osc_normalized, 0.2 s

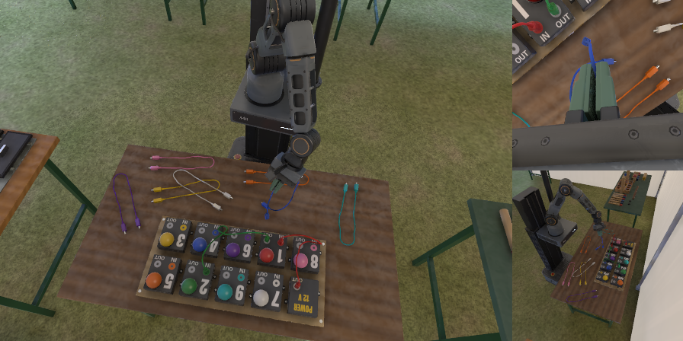R 471 146 214, 36 -28 -89, -36 -92 15, 3. Base. Camera 952 184 1058, -52 -11 -84, -27 96 3

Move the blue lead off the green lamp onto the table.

[-0.031, 0.153, -0.180, -0.004, -0.014, 0.042, 1.00, 0.000, 0.000, 0.000]
